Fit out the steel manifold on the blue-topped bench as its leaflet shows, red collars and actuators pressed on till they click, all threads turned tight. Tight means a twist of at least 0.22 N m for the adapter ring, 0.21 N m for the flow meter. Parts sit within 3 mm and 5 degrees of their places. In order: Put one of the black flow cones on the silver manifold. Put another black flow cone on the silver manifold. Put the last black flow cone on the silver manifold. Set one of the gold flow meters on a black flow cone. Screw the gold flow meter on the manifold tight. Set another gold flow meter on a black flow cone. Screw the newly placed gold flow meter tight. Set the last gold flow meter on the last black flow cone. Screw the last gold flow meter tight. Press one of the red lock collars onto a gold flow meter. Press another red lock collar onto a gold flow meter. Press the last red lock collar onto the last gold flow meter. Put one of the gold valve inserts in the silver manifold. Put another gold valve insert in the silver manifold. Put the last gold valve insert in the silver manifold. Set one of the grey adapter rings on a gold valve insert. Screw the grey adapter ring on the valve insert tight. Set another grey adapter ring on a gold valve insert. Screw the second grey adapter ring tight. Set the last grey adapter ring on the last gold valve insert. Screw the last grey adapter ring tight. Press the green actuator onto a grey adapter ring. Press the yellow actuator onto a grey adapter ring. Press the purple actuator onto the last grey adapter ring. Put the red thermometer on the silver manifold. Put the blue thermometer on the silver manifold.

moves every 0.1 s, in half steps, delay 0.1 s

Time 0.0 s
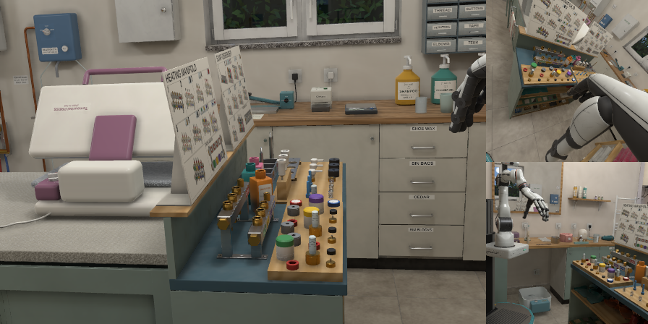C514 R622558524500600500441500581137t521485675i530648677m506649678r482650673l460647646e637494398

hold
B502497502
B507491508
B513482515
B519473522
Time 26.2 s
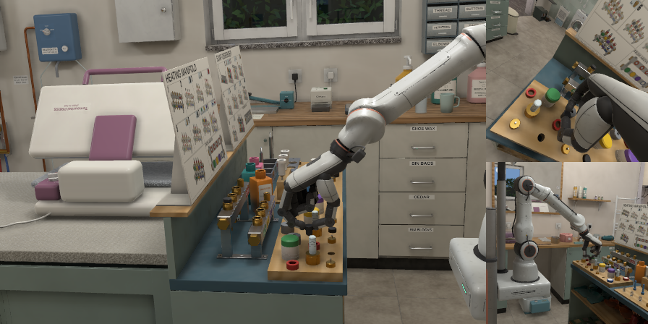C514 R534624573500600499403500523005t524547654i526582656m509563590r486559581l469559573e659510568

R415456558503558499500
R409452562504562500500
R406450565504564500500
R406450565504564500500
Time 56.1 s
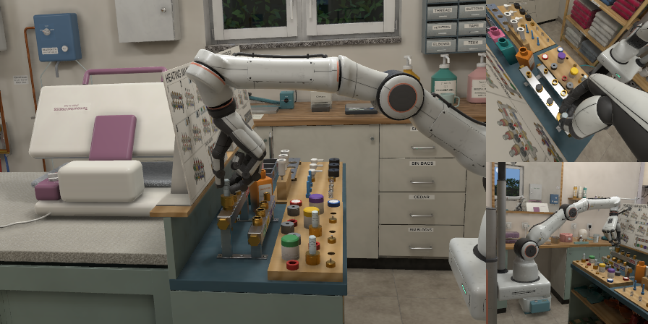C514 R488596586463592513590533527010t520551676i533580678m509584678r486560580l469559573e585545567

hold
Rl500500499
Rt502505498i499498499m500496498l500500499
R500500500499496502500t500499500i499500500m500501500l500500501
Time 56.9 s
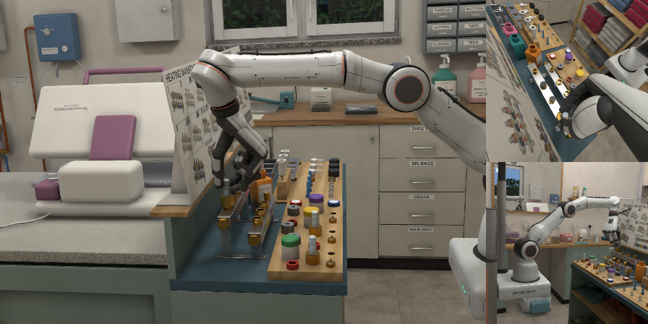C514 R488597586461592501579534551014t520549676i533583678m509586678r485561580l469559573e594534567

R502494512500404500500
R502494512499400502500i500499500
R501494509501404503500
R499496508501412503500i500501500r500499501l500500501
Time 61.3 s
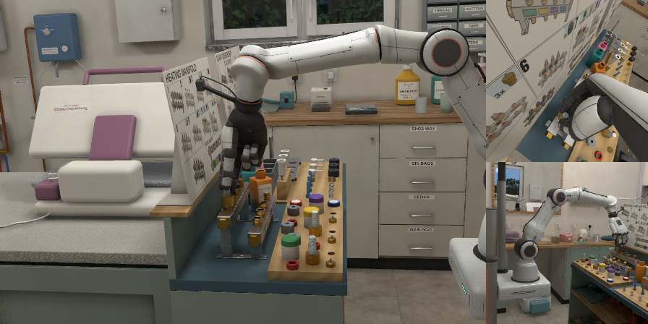C514 R488597587481592465494535594014t521549676i533582677m509586678r486560580l469559572e610523571

R496496505501434503500
R497494503499438502500l499500500
R497496501499456502500i500499499
R499496502499480502500
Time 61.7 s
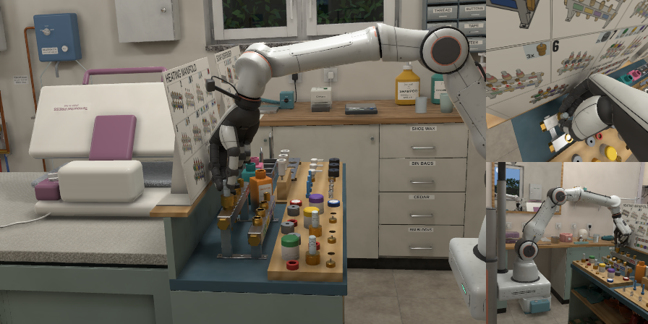C514 R488597587501592460448535578014t521549676i533582677m509586678r486560580l468559572e612522575

Ri500499499
Ri500499500l501500500
Rt501499501i500504502r500499503l501499503
Rt501503501i500500502m500496500r500498514l502496512
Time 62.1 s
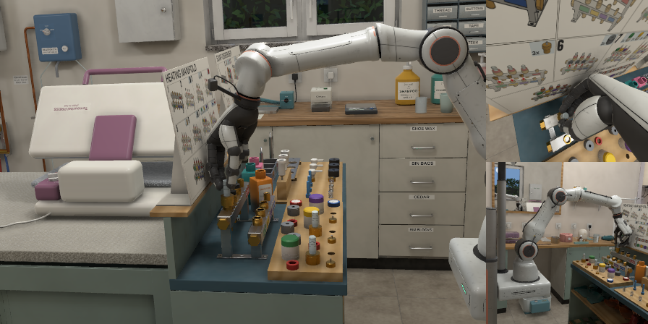C514 R488597587501592460447535577014t521549676i533582677m509585678r486559580l468559573e612522575

R502498501500502500500t501499500i500498501l502497512
R504498500500518500500t500501500i501500500m501500500
R507500499500542500500t501511496i499497498m500496497r500500501l501501500
R510498498500560500500t502520494i499494497m499492496r500500496l501500496
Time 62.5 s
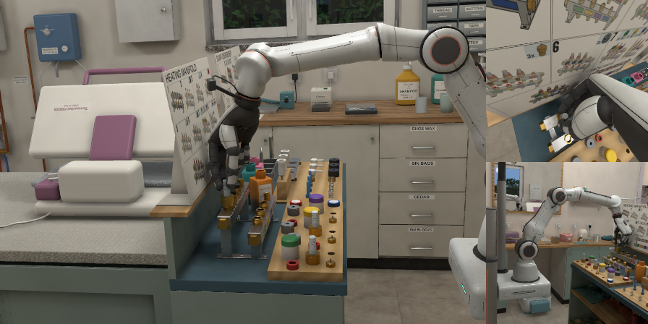C514 R488597587497591460454535582014t521548677i534582678m509585678r486558593l470555585e612522574

R508498497500568500500t503524491i498490496m499489495l501500496
R508500497501572498500t504524492m499487495r500500496l501501496
R507500494501578498500m500487494r500500496l501501496
R507500494501586498500r500500496
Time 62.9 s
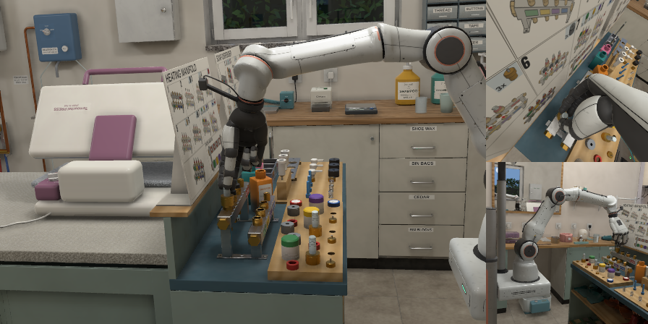C514 R488597587474592469509534594009t520552676i533580677m509585678r486557588l470557579e610522570

R508500492499596497500m499487494r500501496l500501497
R505500493496598498500t504522492r500501496l500501497
R503500493498598499500t504521493i498493498m499488495r499501496l500501497
R503500493498594499500
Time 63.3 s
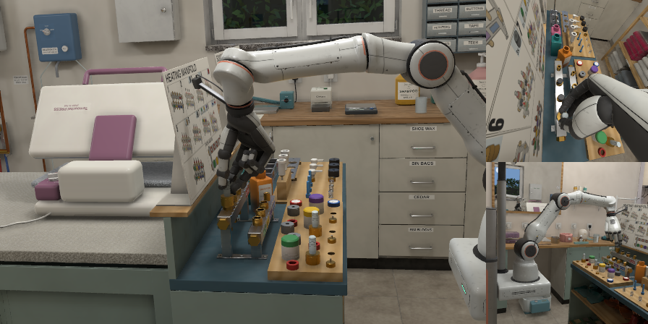C514 R488597586460592496570533564009t520552676i533580677m508584677r486558583l470558575e597532567

R500500494498584499500t504520493r499501497l500501498
R502500496496558500500t504519493m500490495r500502498
R503500499497526501500t503518494m500491496l500501498
Ri499494498r500502499
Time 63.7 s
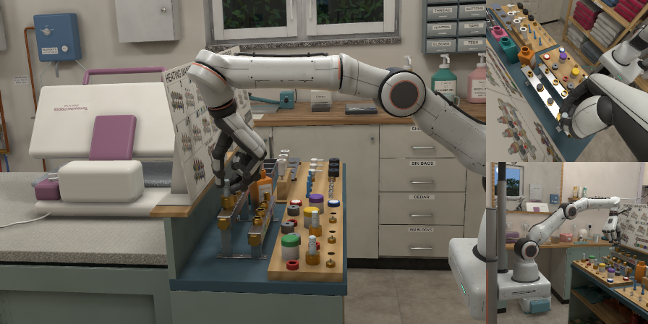C514 R488597586463592512590533528009t521551676i533580677m509584677r486559580l469559573e586543566

R502500501t503518494i499495498m500492497r499502499
hold
Rt503516495
Rt501508497i499498499m500496498
R503500503499498502500t499500500i500500501m499500500r500499500
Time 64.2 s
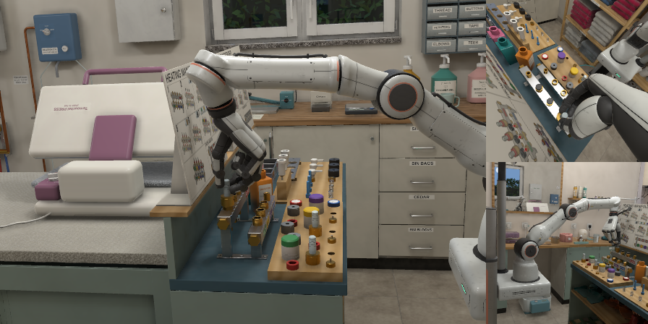C514 R488597586463592513590533527010t521551676i533580677m509584677r485561579l469559572e585544567

R503500503499476502500t500499500i500501500m500501500
R504498506500444500500t500499500i500502500m500502500
R503498508500420500500
R502496510497408501500
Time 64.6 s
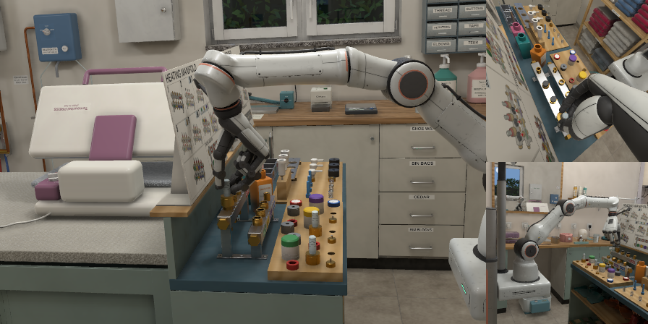C514 R488597586461592498574533558014t520549676i533582677m509585677r486560580l469559572e595534567

R502494512499402502500m500499500
R500494511500400500500i500499500
R499496508500404500500r501501500l499500500
R497496507501412503500
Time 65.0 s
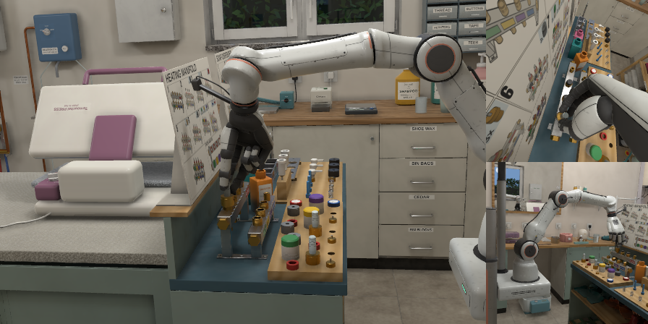C514 R488597587474592470516534593013t520549676i534582677m508584677r486560580l469559572e608524570

R495496507500422504500
R496496505501428503500
R497496503501432503500r499500500l501500500
R497494503499438502500
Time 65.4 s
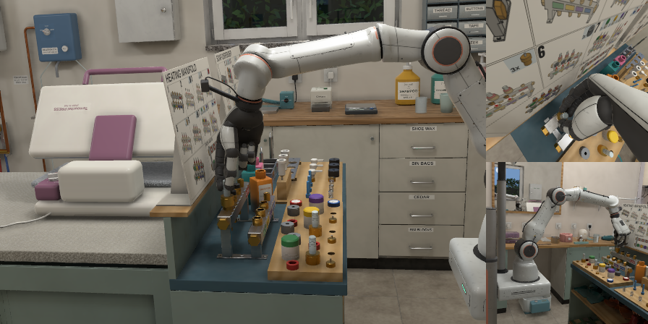C514 R488597587494592461464534587013t520549676i534582677m508585677r486561580l468559572e612522573

R497494501498456504500
R499496502498482504500
hold
hold
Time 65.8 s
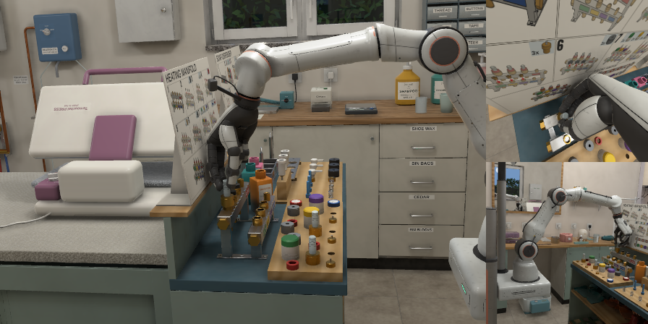C514 R488597587501591460447535577013t520549676i534582677m508585677r486561580l468559572e612522575

Rt501499501i500499501m501501501r500496514l502496513
R503498499500506500500t502507498i499498499m500498499r500497513l502496511
R504498500500528500500t502514496i499495498m500494498r500499505l501499505
R507498499500552500500i499495498r500500496l501501496
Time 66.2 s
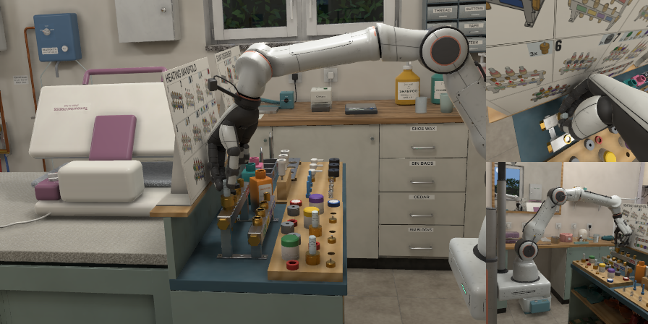C514 R488597587497591460454535582011t521550676i533580677m509585677r486558591l470556582e612521574

R508498497502564501500t502514496i499495499m500492497r500500496l501501496
R508498497501568498500t503516495i499494498m499490496r500501496l501501497
R509498495499574497500t504518494i499493497m499489495r500501496l501501497
R509500495499582497500t504519493i499492497m499487494l500501497
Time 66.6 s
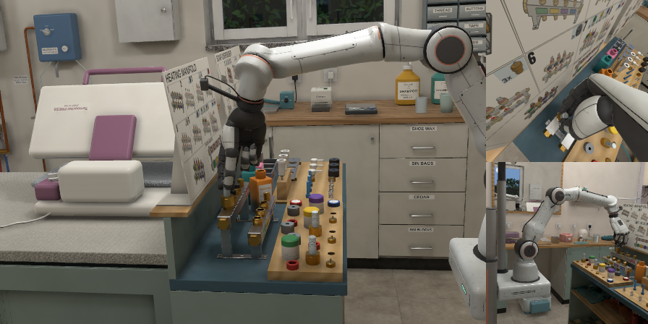C514 R488597587477592467500534594010t519552676i533579677m509585678r486558585l470557577e611522571

R508500492499590497500t505521493r500501496l500501497
R508500492499598497500m499487494l500501497
R506500492498600499500r499501497l500501498
R503500493498596499500r499502498l500501498
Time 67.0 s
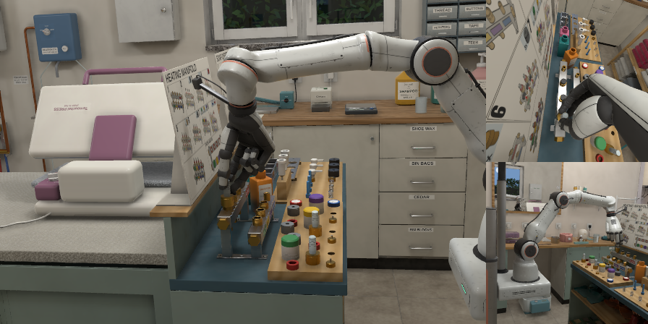C514 R488597587461592491562533571009t520552676i534579677m509585678r486559581l469558573e600529567

R501500492496590498500
R500500494496578498500t504519494m500489496
R501500498497546501500
hold
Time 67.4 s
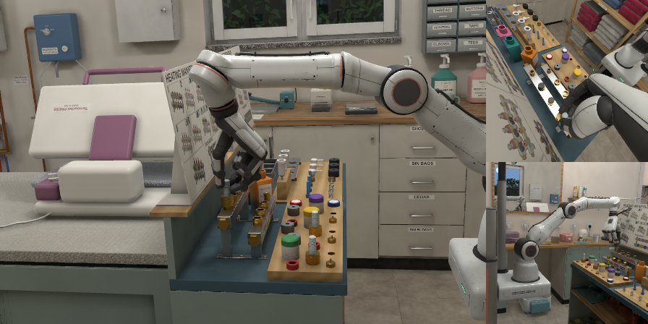C514 R488597586462592512590533528009t520551676i534579677m508584677r486561580l469559572e586543567

R502500501497502501500t504518494i498494498m500491496
Ri498495498
Rt503517494m500492496
Rt502513496i499496498m500494497
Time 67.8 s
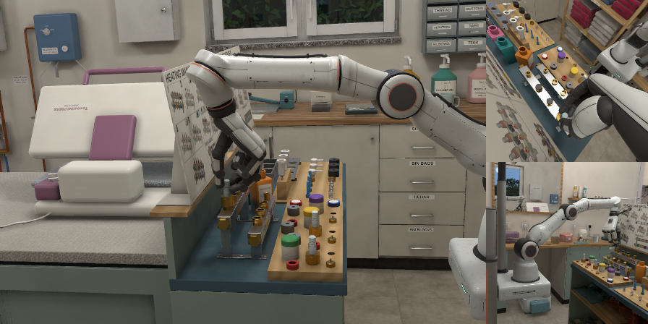C514 R488597586463592512590533527009t521551676i533579677m509583677r486561580l469559572e585544567

Rt501504499i500499500m500498499
R503498503500492500500t500499500i500501500m500501500
R504498506500464500500t500499500i500501500
R503498508499434502500t500499500i500502500m500502500
R502496510499414502500i500501500
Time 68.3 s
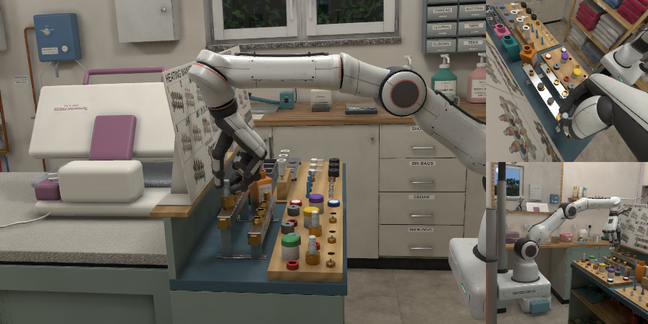C514 R488597586461592504584533544012t521549676i534581677m508584677r486561580l469559572e592536567

R502496510499406502500
R501496509501400503500
R501494509501402503500
R499494508502408501500m500499500r501500500l499500500
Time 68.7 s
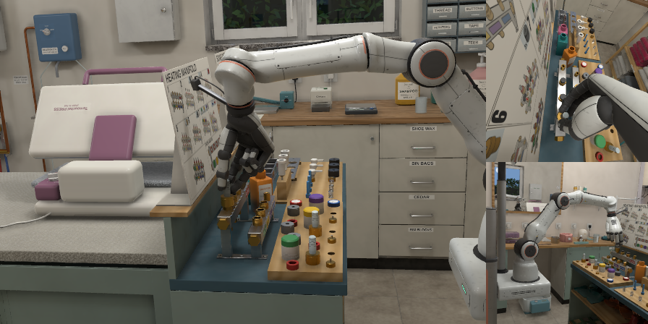C514 R488597587468592477534534588014t521549676i534582677m508586677r486561580l469559572e607524569

R497496507502414501500
R495496507499422502500
R496496505498430504500i500499500
R497496503500436504500m500499500r499500500l501500500
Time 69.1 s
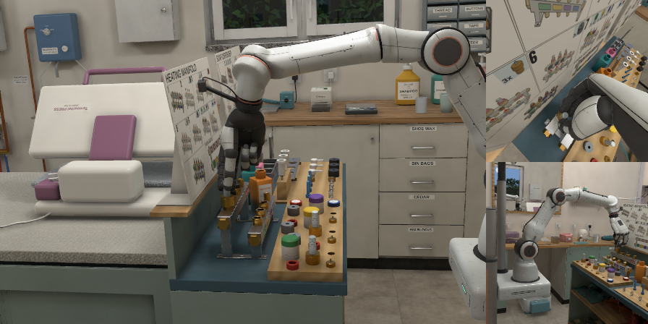C514 R488597587489592462476535591013t521549676i534582677m508585677r487561580l468559572e612522573

R497494503501442503500
R497496503499466502500m500498500
Rm500499500
hold
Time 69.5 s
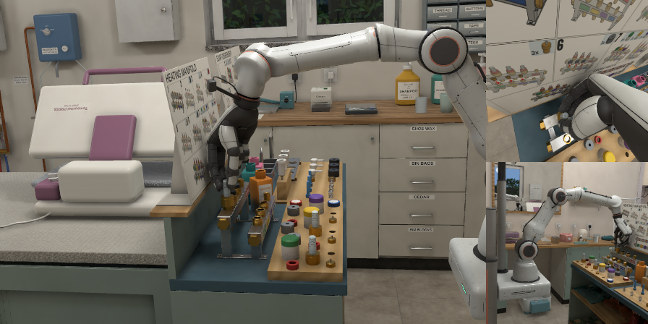C514 R488597587502592460447535577013t521549676i534582677m508584677r486560580l468559572e611522575

hold
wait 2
R501498498
hold
hold
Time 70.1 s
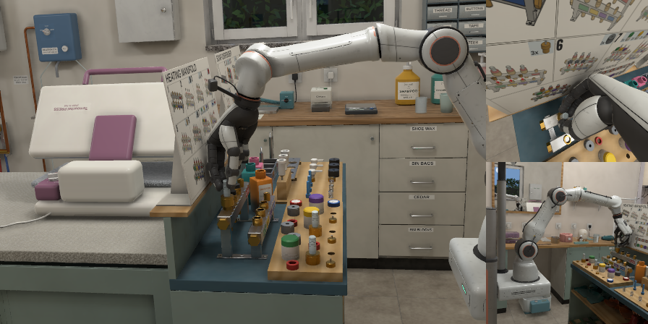C514 R488597587501592460447535577013t521549676i534581677m508584678r486560580l468559572e612522575

Rt501504499i499500500r500497514l502496512
R503498499500506500500t502514496i499495499m500494498r500497511l502497510
R505498498500528500500t503524492i498490497m500490496r500499504l501499505
R507498499500550500500t503526490i498489496m500487494l501501496
R508498497500562500500t504525491l501501497
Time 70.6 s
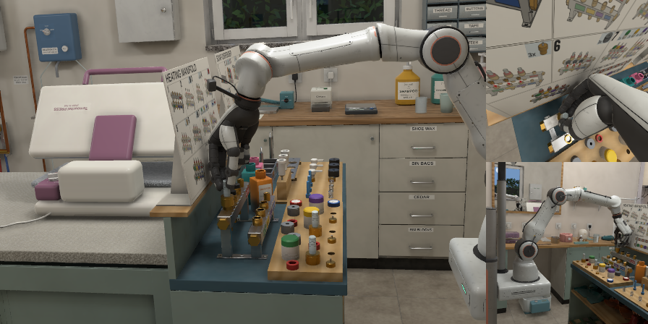C514 R488597587497592460454534582010t520551676i533579677m509585678r486558590l470556581e612521574

R509498495500570500500t505523492i498492497r500501496l501501497
R509498495498574499500t506522493i498493497r500501496l500501497
R509500495499580497500t506520493l500501497
R508500492497590497500m499486494r500501496l500501497
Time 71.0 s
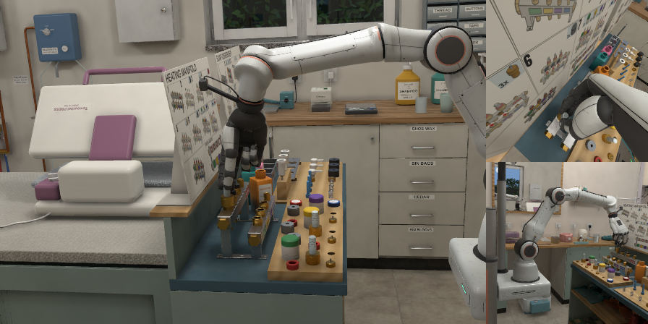C514 R488597587474592469508534594009t519552676i533579677m509586678r486559584l470558576e610523570

R508500492497596497500t506519494i499494498l500501497
R506500492496600498500t506518494r499501497l500501498
R504500491498598499500r499502498
R501500492498590499500
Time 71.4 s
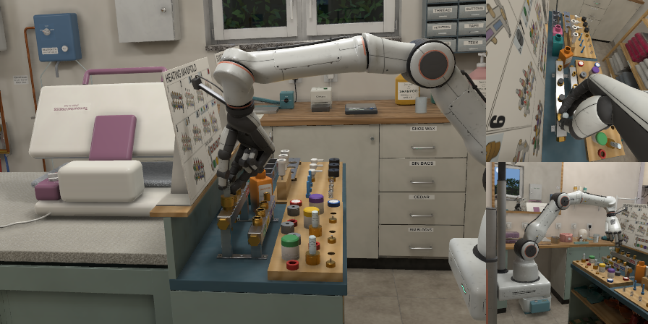C514 R488597586460592495568533565009t519552676i533579677m509586678r486560580l469559573e595533567

R501500492496576500500t506517495m499487495
R502500496496546500500i498495498m499488495
Rt505517495
R503500499497502501500t505517494i499495498
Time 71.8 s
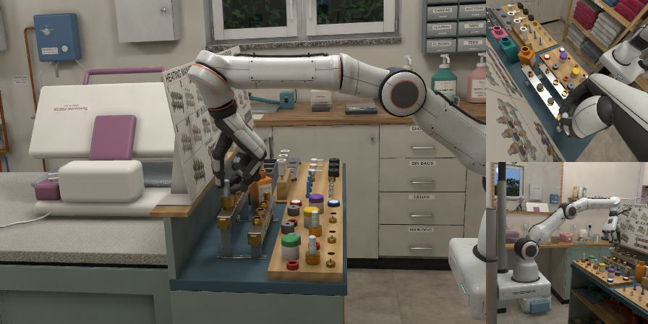C514 R488597586463592513590533527010t521551676i533579677m509585678r485561580l469559572e585544567

Rt504516495m499490496
hold
Rt502512496i499497499m500493497
R502498501499498502500t501504499i499499500m500498499
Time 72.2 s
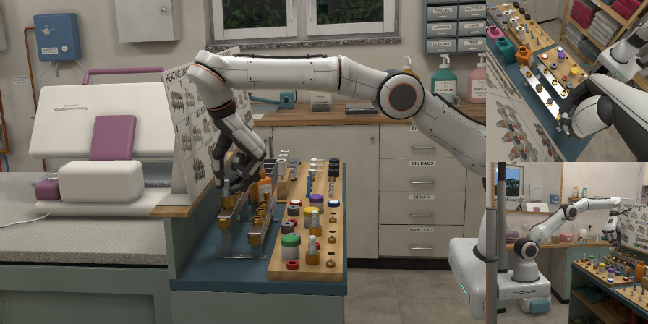C514 R488597586463592513590533527009t522551676i534579677m508584678r485561580l469559572e585544567

R502498501499492502500t500499500i500501500m500501500
R503498503500464500500t500499500i500501500m500502500
R503498508500434500500t500499500i500501500m500502500
R502496510499414502500
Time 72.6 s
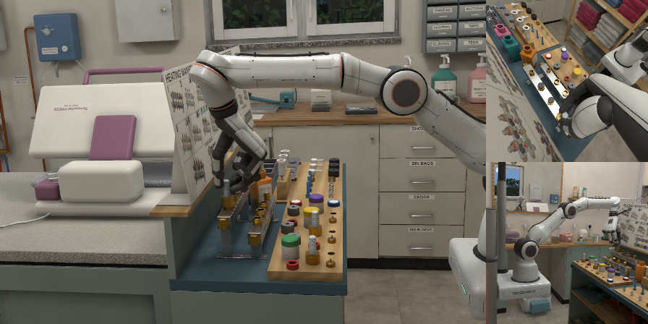C514 R488597586462592508586533538012t522549676i534581677m508585678r485561580l469559572e589540567

R502496510499404502500m501500500
R502496510500402500500i500500499m500499500
R500496511500402500500m500499500
R497496507499408502500
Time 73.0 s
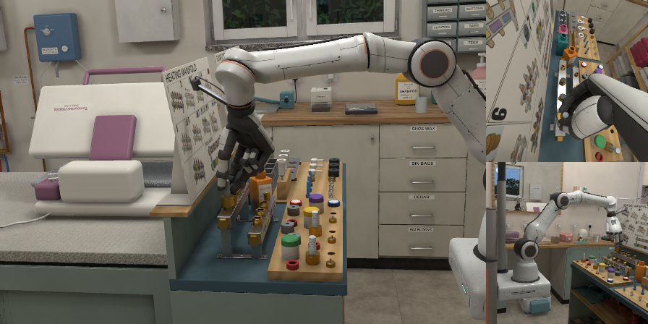C514 R488597586466592480542534584014t522549676i534582677m509586678r485561580l469559572e604527568

R495494507501416503500i499499500r501500500l499500500
R496494505501424503500
R496496505501428503500
R497496503498434504500i500499500m500498500
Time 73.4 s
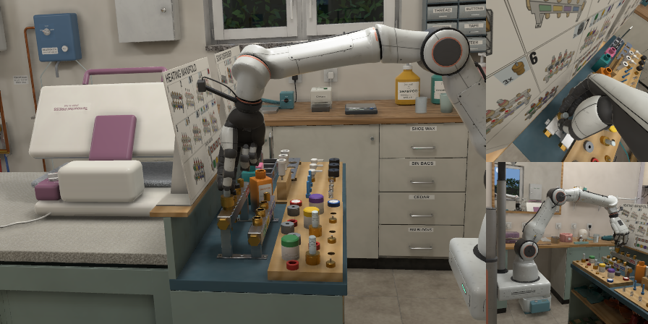C514 R488597587486592463483534592014t522549676i533582677m509586678r486561580l468559572e611522572

R497496503498444504500r499500500l501500500
R497496501501466503500m501498499
R500496500501488503500
hold
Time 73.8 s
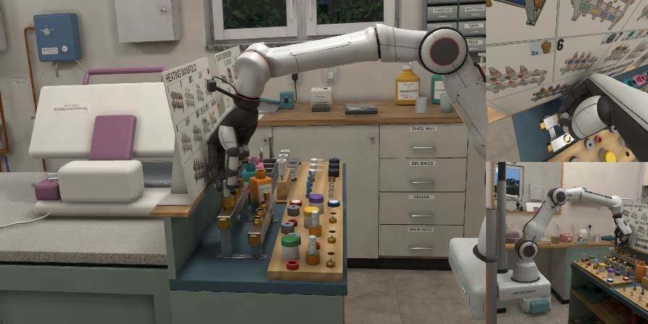C514 R488597587502592460447535577014t522549676i533582677m509586678r486561580l468559572e611522575

Rm500498499
Rt500502500i501500501m500499500r500496514l502496512
Rt500505499i500501500m499497499
R504498502500506500500t501515495i499495498m499492497r500498508l501498507
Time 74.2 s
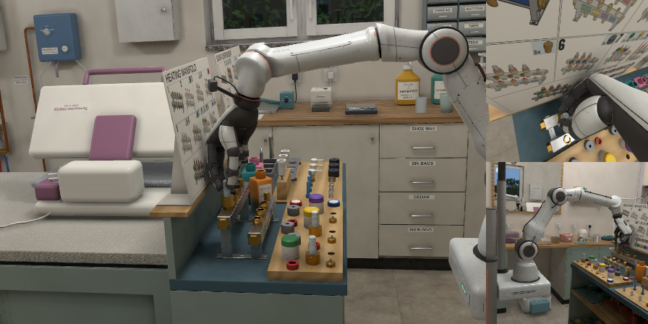C514 R488597587501592460446534577013t522549677i534582678m510586678r486557587l469556579e612522575

R506498500500528500500t502524491i498490496m499487494r500501497l501501497
R507498499500552500500t502524491r500500496l501501496
R509498499498564499500m499486494r500500496l501501496
R510500498498568499500t504522492i499494498r500501496l501501497
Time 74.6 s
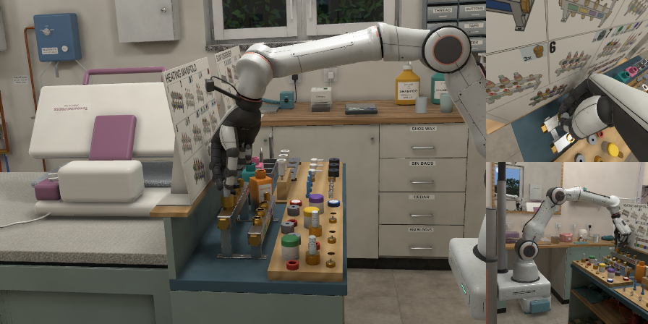C514 R488597587490592462469534589009t520552676i533578676m509586678r486557588l470556579e613521572

R510500498499574497500r500501496l501501497
R509500495499580497500r500501496l500501497
R509500493497588497500t504521493i498495498r500501496l500501497
R508500492496594498500m499486494r500501496l500501497
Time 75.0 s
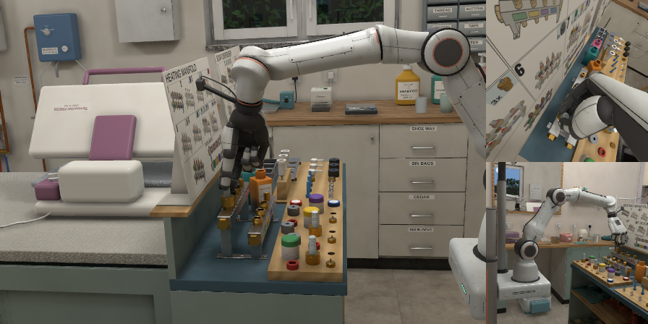C514 R488597587472592472516533593009t521552676i533578676m509586678r486558584l470558576e610523570

R506500492496598498500t503520493r499501497
R504500491496596498500i499495498m499487494r499502498l500501498
R504500491496588498500
R503500493496576500500t503519493r500502499
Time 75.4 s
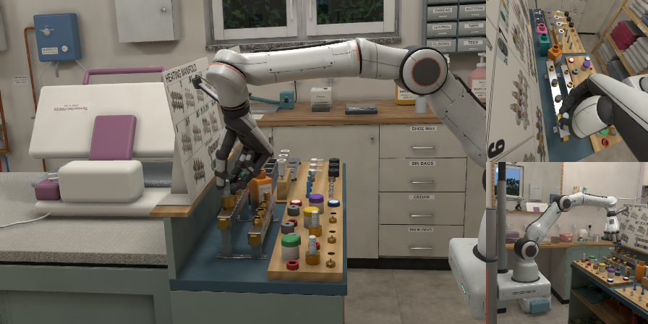C514 R488597587460592503579533552009t521552676i533579676m509586678r486560580l469559573e591537566

R502500494496546500500i499496499
R503500497496514500500m499488495
R503500499
hold
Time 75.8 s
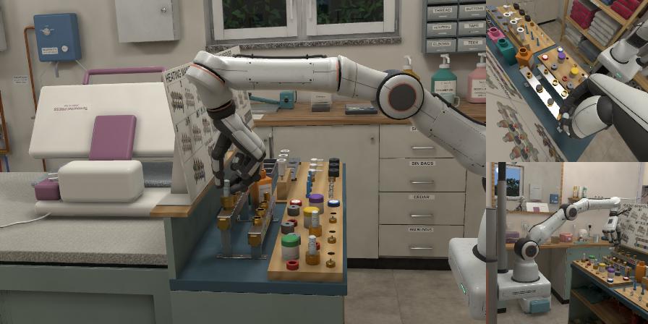C514 R488597587463592514591533527009t521551676i533578676m509585678r486561579l469559572e585544567

Rt502515496i499497499m499491497
Rt501505499i500499500m500497499
R503500499497492501500t500499500i500501500m500501500
R504500502497462501500t500499500m500502500
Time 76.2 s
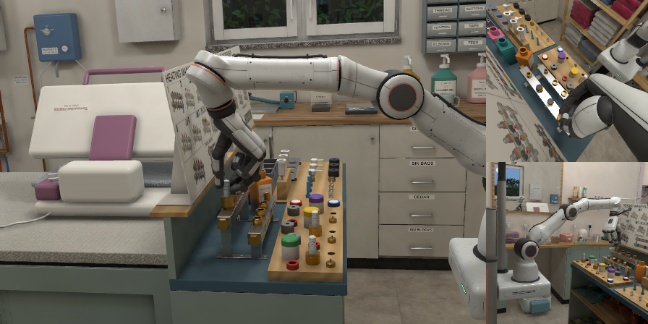C514 R488597587463592513590533527010t521550676i533578677m509585678r486561579l469559572e585544567

R502498505497430501500i500501500m500502500
R503496508499412502500
R502496510500402500500m500499500
R501496509500398500500
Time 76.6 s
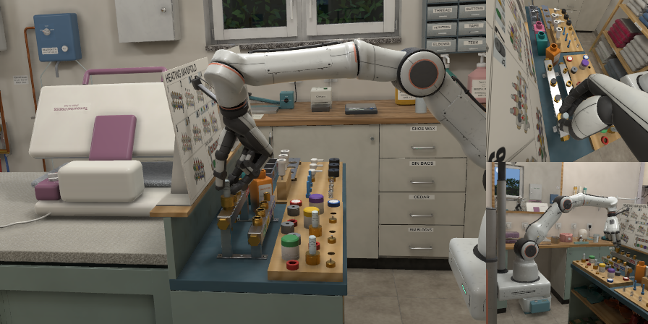C514 R488597587463592488558533575014t521549676i533581677m509587678r486561579l469559572e600529568

R499496508499400502500t500500499
R497496507499406502500i499498499
R498496506499414502500
R496496505499422502500
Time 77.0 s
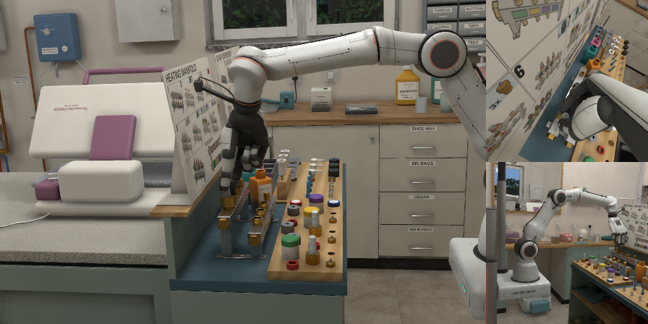C514 R488597587481592465496535594014t521549676i533581677m509586678r486561579l469559572e610523571

R497494503501428503500r501500500l499500500
R497496501500434504500
R497496501498440504500
R497496501498464504500i500497499r499500500l501500500
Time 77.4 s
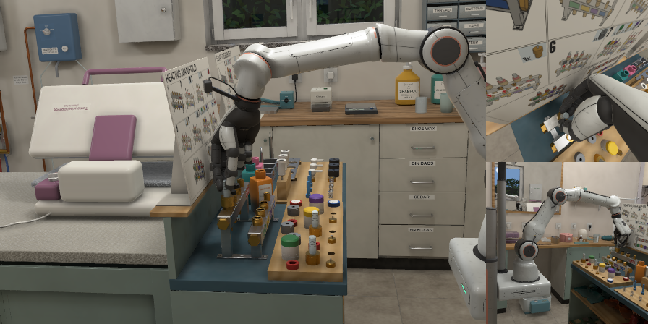C514 R488597587498592460456535583014t521549676i533581677m509586678r487561580l468559572e612522574

hold
R504496502501498503500
hold
Rt500501501
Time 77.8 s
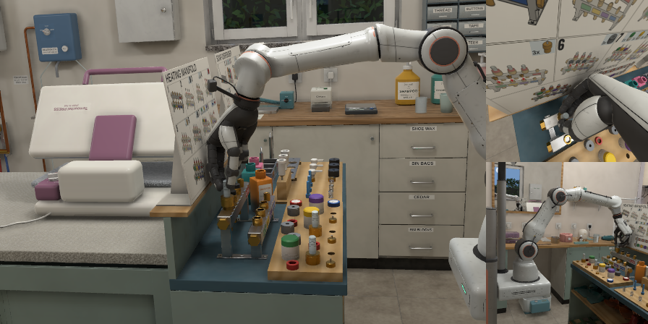C514 R488597587501592460447534577013t521549676i533580676m509586678r486561580l468559572e612522575

R502498501t500500501i501504501m500497500r500496514l502496513
Rt500503501m500495500
R503498499500506500500t500504499i500502501m500498499r500498511l501498510
R505498498500528500500t501513496i499496499m500494497r500501499l500501499
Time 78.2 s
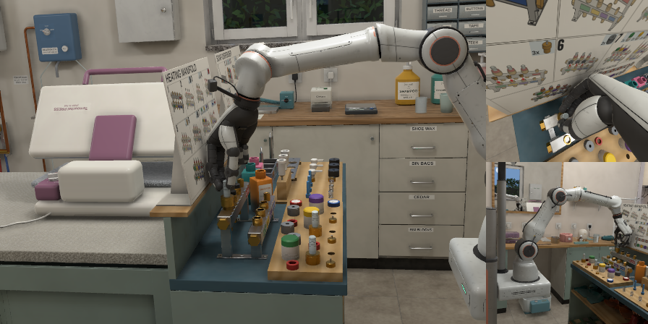C514 R488597587500592460448534578014t521549677i534583677m509585679r486557593l470555584e612522575

R508500497500550500500t502520493i498491497m499491495r500500496l501500496
R510498498500562500500t503521493i499491497m499489495r500500496l501501496
R510500498500568500500t504521492m499486493r500500496l501501496
R510500498498574499500m499486494r500500496
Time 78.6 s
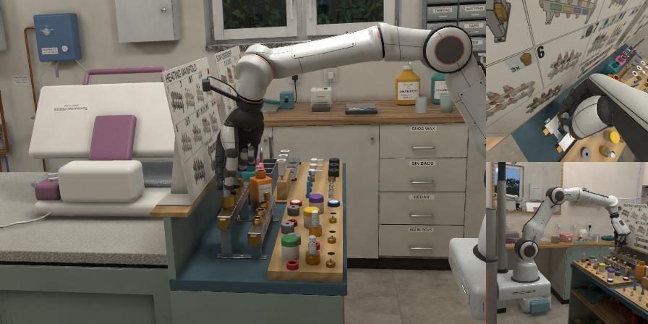C514 R488597587482592464487534593009t520552676i533579676m509586678r486557588l470557580e612521571

R509500495499580497500t504520493r500501496l500501497
R507500494499590497500i498495498r500501496l500501497
R507500494497594497500
R505500493496596498500t503520493m499487494r499501496l500501497
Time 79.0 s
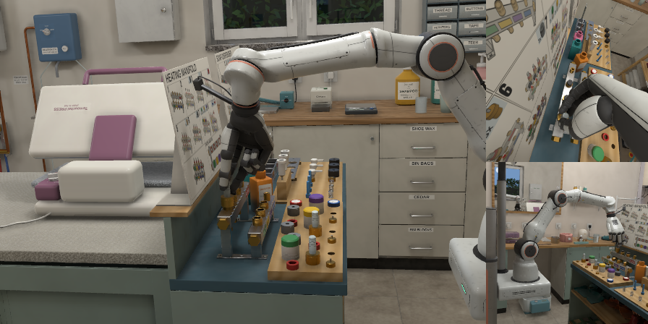C514 R488597587465592481540533586009t521552676i533579676m509586678r486558584l470558576e607524569

R503500493496596498500
R503500493496590498500
R500500494496576500500t504519493r500502498l500501498
R502500496496544500500
